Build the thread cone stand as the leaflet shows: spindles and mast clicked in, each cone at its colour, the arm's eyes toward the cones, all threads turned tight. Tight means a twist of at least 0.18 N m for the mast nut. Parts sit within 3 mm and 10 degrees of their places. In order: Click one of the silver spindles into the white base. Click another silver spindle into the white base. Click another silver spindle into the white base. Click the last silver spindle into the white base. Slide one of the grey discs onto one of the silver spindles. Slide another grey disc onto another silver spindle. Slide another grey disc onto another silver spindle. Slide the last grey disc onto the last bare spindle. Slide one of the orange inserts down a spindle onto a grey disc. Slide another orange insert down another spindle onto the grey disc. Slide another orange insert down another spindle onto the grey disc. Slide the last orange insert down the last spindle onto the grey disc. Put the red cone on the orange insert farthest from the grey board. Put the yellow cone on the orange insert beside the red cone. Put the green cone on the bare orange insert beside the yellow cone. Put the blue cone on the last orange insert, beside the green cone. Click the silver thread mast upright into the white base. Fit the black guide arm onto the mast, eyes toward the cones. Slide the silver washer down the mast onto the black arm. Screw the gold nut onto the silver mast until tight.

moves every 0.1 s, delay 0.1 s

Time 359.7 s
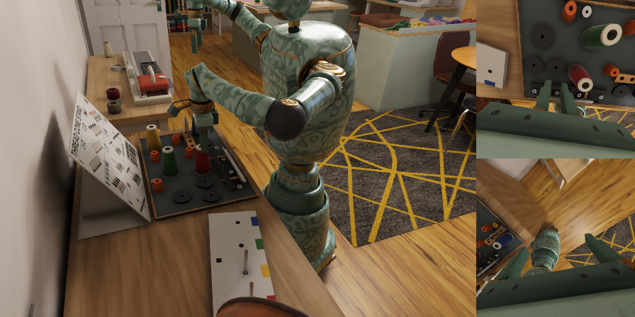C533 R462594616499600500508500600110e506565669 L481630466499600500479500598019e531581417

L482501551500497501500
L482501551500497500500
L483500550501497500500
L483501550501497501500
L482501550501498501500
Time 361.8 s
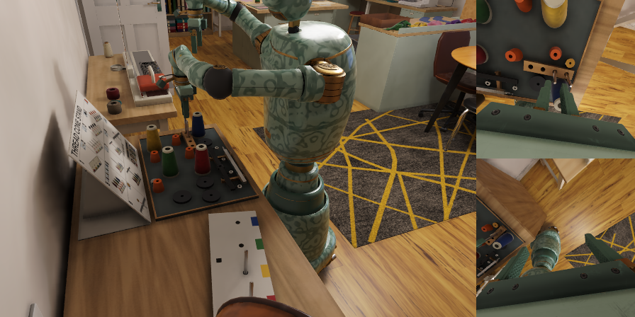C533 R462594616499600500508500600110e506565669 L457637537499600501468499595019e494581473

L502522500
L502522501
L501519500
L501514499
L500507499
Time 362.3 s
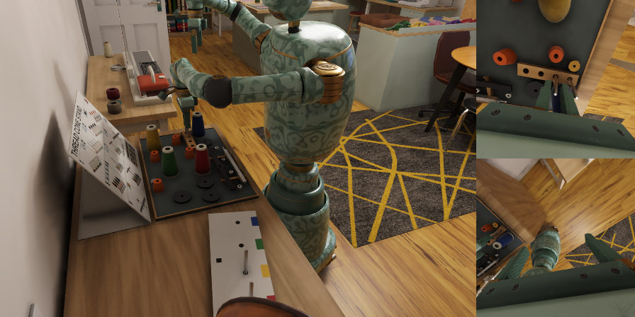C533 R462594616499600500508500600110e506565669 L458647537500600501469499595019e494588473

L500502500
hold
L501499500500500500481
hold
hold
hold
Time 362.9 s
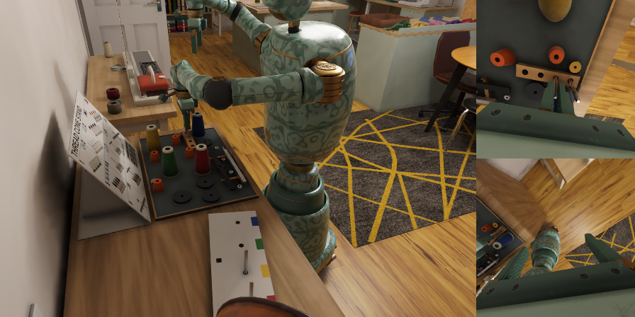C533 R462594616499600500508500600110e506565669 L458649537500600501469499595007e494589473

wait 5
L501499500
hold
hold
L500488500
L501476497
L506469487
L511467475500500500500
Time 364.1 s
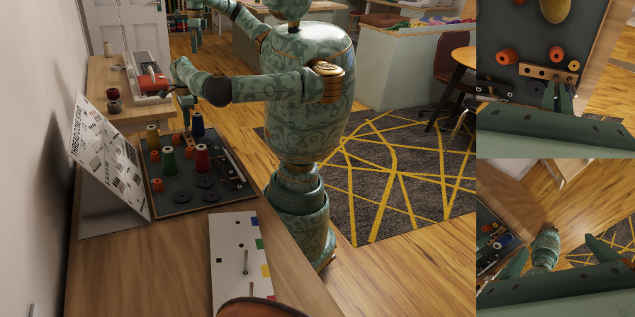C533 R462594616499600500508500600110e506565669 L458644536500600501468499595007e494585472

L514471464
L517476457e515486457
L518479455e518489457
L518479454e521488458
L518479454
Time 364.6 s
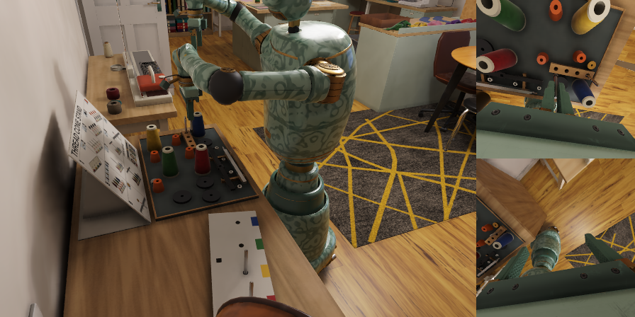C533 R462594616499600500508500600110e506565669 L464631519499600501469498595007e500576452

L518480454
L518480454
L518482453
L519489453
L520496451e536505467
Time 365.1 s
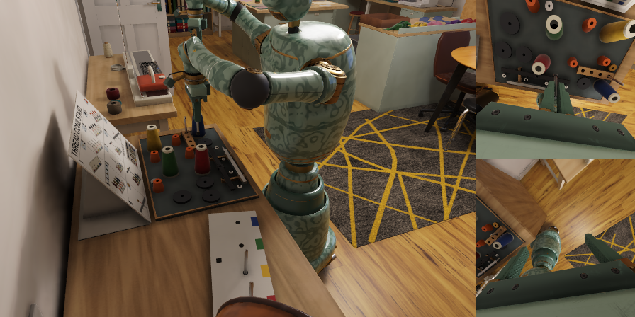C533 R462594616499600500508500600110e506565669 L474619492499600501468498595007e515569431

L519502451e537511469
L519507451
L519510452
L519512452
L519514452
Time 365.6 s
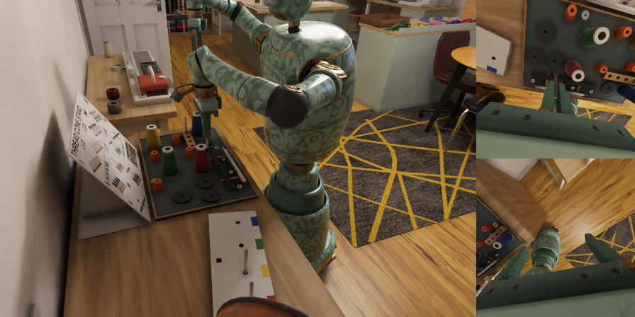C533 R462594616500600500508500600110e506565669 L484620466499600501469499595007e536574415

L519514451
L518514452
L518514453
L518513453
L519513453
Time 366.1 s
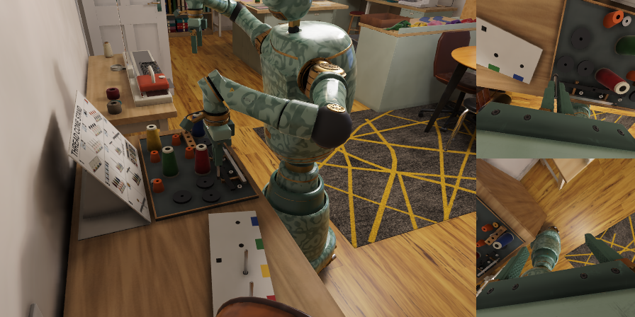C533 R462594616499600500508500600110e506565669 L493628439499600501469498595007e558582407

L519513453
L518513453
L518513453
L518513455
L516513460
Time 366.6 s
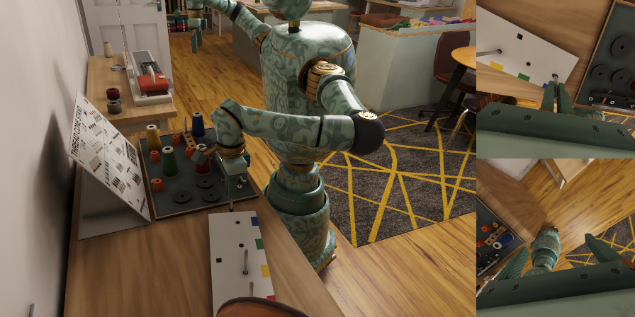C533 R462594616499600500508500600110e506565669 L503636413499600501469498595007e575585406

L513513465
L509513475
L506512485
L503506494
L501501499
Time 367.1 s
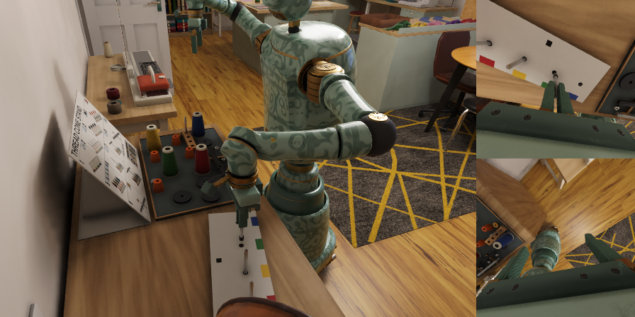C533 R462594616499600500508500600110e506565669 L508643397499600501469499595007e581586406

hold
hold
hold
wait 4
L500501500
L499503499500500501500
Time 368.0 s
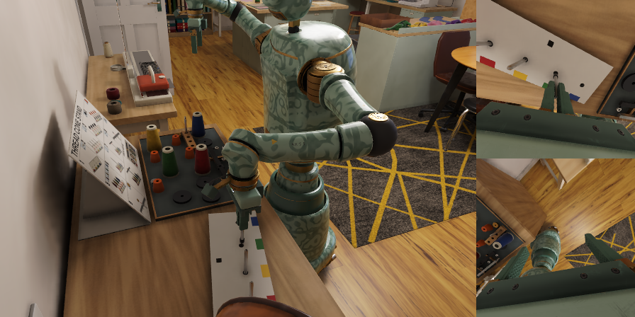C533 R463594616499600500508500600110e506565669 L508643396499600501468499595007e581586406

L499504499
L500505500
L500505501
L500505500
L500505500
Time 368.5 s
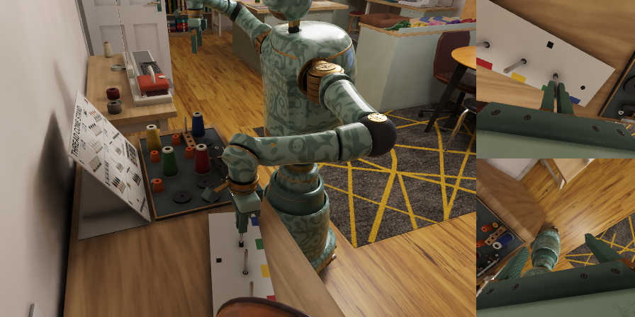C533 R463594616499600500508500600110e506565669 L508646396498600501468499595007e581586406

L501505500
L501506500
L500506500
L500505501
L500505501
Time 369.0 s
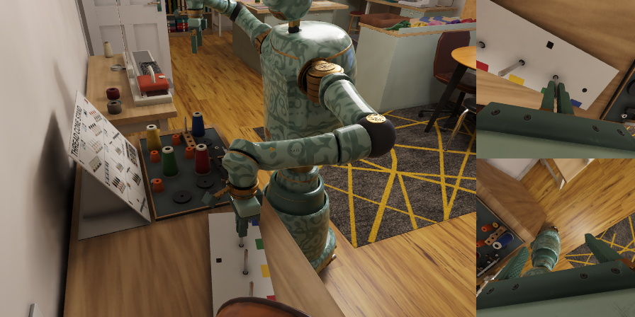C533 R463594616499600500508500600110e506565669 L508649396498600501468499595007e581586406

L500508500
L500510500
L500499500
hold
L500499500
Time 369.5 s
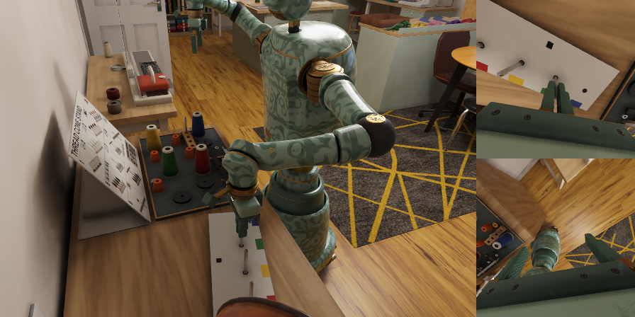C533 R462595616500600500508500600110e506565669 L508650396498600501468499595007e580586406

hold
hold
hold
L500498500
L500497500
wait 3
L500499500
hold
hold
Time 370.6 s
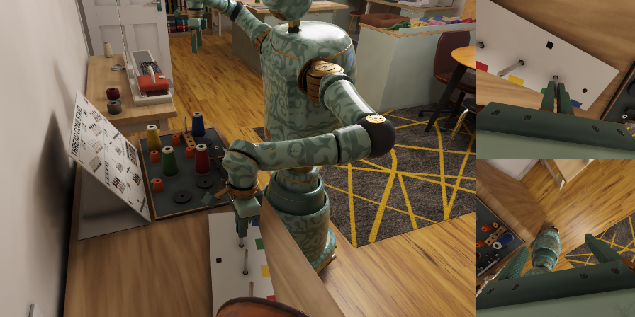C533 R463594616499600500508500600110e506565669 L508650396498600501468499595007e580586406

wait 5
L500499500500500500515
L500498500
L501497500
hold
L500497501
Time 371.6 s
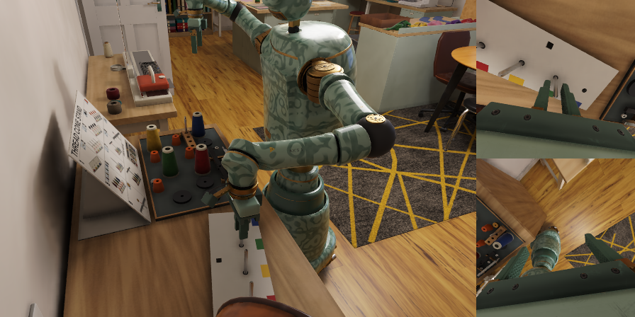C533 R462594616499600500508500600110e506565669 L508649396498600501468499595022e581586406

L500487501
L499475504
L496466511
L493465520
L487476535
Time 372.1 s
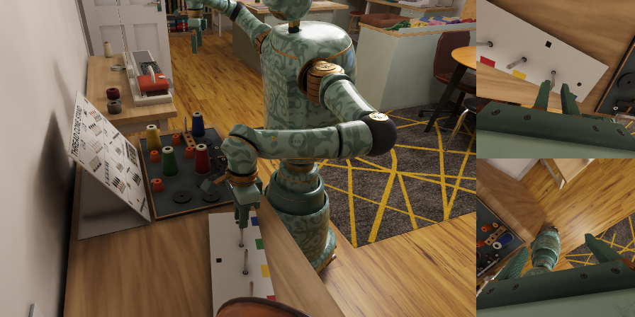C533 R463594616499600500508500600110e506565669 L507639398498600500468499595022e581585406

L483490546
L481496550
L481497550
L481497551
L481497551
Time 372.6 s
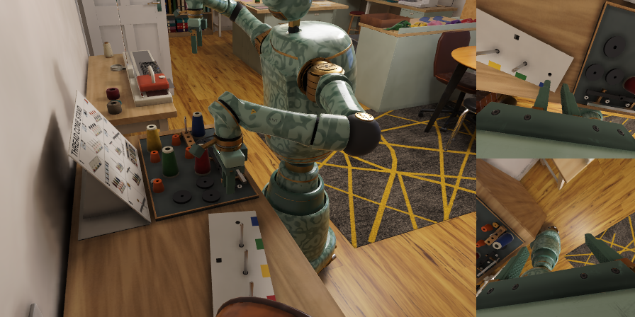C533 R462594616499600500508500600110e506565669 L499632422498600500468499595022e570585406

L481498551e463495504
L482498551
L482497550
L482497550
L481497550501501500500
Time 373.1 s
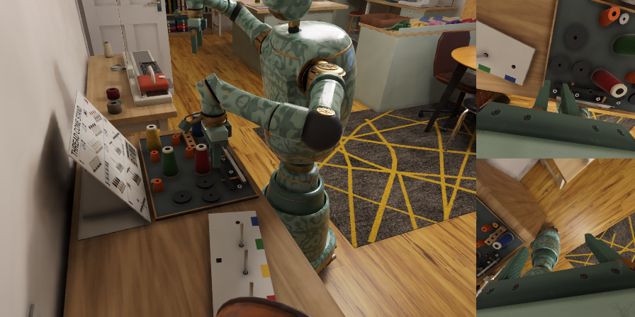C533 R462594616499600500508500600110e506565669 L489631450499600500468499595022e549583409

L481497550
L481498550
L481499550
L481500550
L481501550e461500533
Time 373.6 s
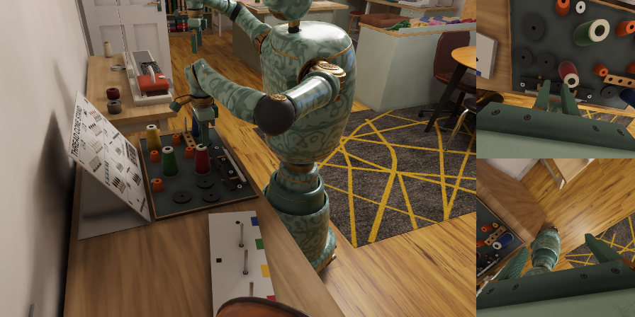C533 R462594616499600500508500600110e506565669 L479630477500600501469499595022e525580421

L481501550
L481501550
L481501550
L482501550
L481501550e475503546
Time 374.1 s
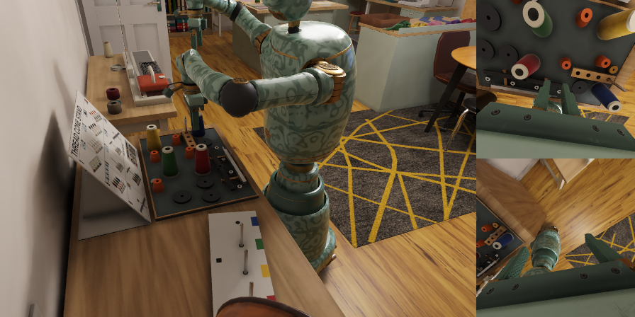C533 R462594616499600500508500600110e506565668 L470631502500600500469500595022e505578442

L480501550e478505548
L481501549501501501500
L482502548
L483504543
L485507536
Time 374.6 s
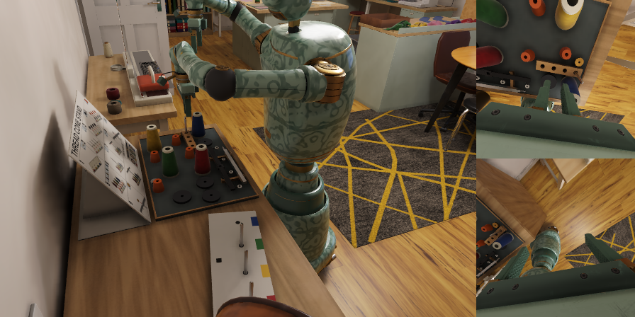C533 R462594616499600500508500600110e506565668 L460632532500600501470499595022e495579468

L489509526
L493510516
L497506507
hold
hold
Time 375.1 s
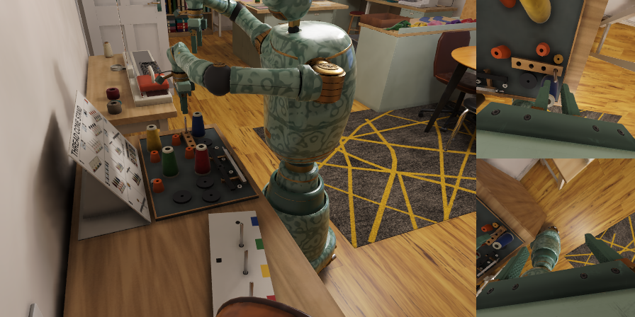C533 R462594616499600500508500600110e506565669 L455636545500600501470499595022e493582483

L500500499500500500500
hold
hold
hold
L500509499
L500518499
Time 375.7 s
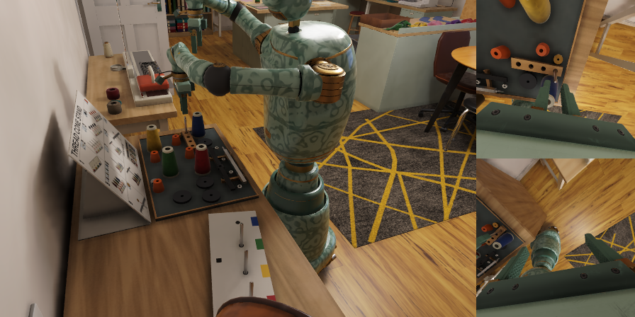C533 R462594616499600500508500600110e506565669 L455636545500600501470499595022e493582483

L500523500
L501522500
L501519500
L501514500
L500507500
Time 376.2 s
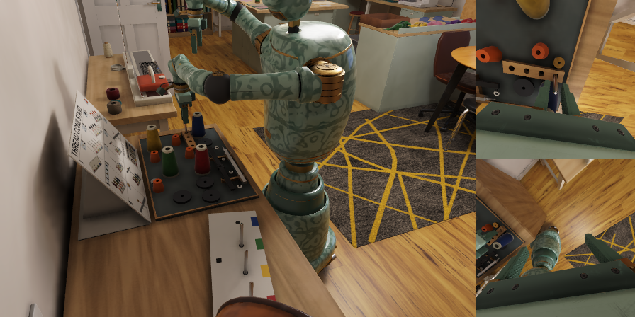C533 R462594616499600500508500600110e506565669 L455647545500600501470499595022e493589483

hold
L501500500
L501500500500500501478
hold
hold
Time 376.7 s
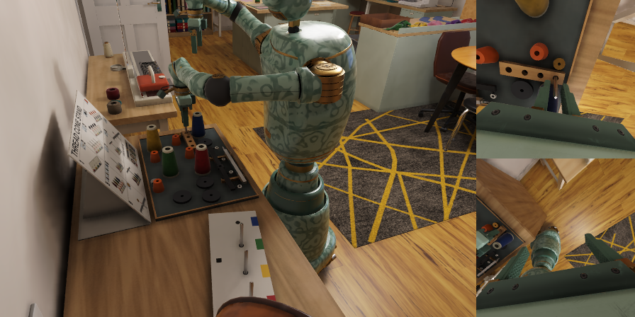C533 R462594616499600500508500600110e506565669 L455649545499600501470499595011e493590483

hold
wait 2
L501488499
L502475497
L506469487
L511469474e502482471
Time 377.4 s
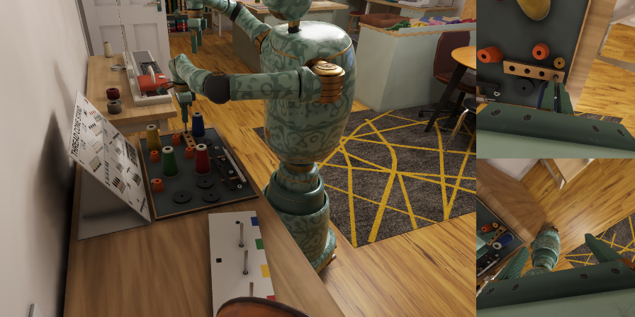C533 R462594616499600500508500600110e506565669 L455644545499600501470498595007e493587482

L516473463e506485459
L518478456
L520481454
L521482454
L520482454
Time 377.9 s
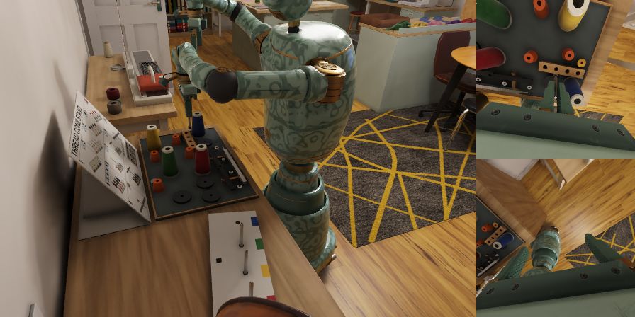C533 R462594616499600500508500600110e506565669 L462632527498600502470498595007e497578460

L519482454e522488460
L520482454e525490461
L520482454e528491462
L521484453e531494463
L521488452
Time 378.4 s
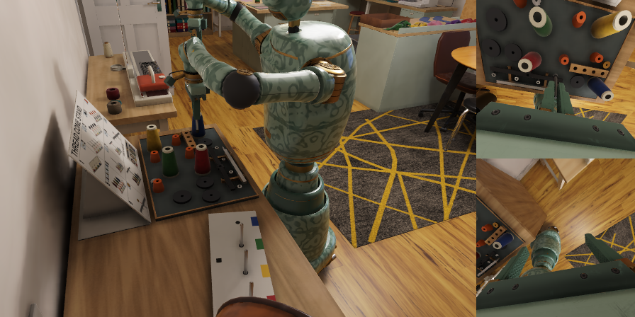C533 R462594616500600500508500600110e506565669 L473621500498600501470498595007e510572437

L521493451499500499500
L521499451
L521506452
L521511452
L520515453
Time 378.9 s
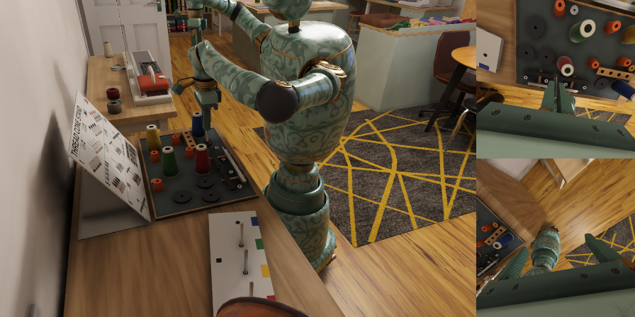C533 R462594616499600500508500600110e506565669 L484619474498600501470498595007e531573418

L520517454
L520518454
L520518453
L520517454
L520517455
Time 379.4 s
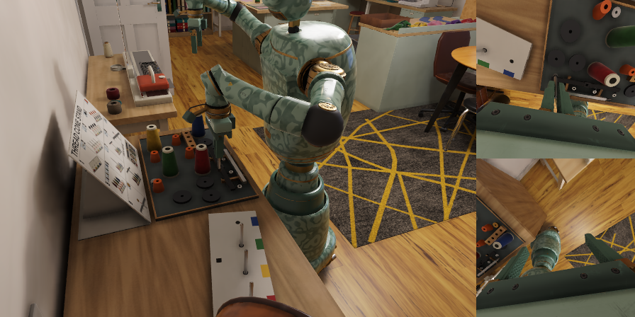C533 R462594616499600500508500600110e506565669 L494628448498600501470498595007e554581407

L520517455
L519517455
L517516460
L515516467
L510514477
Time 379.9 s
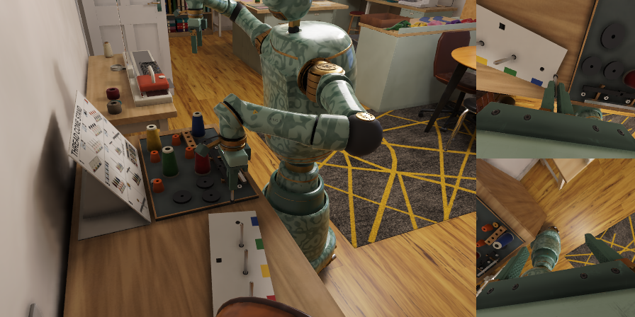C533 R463594616499600500508500600110e506565669 L503637424498600501470498595007e574585406

L506512485499500500500
L503507493
hold
hold
hold
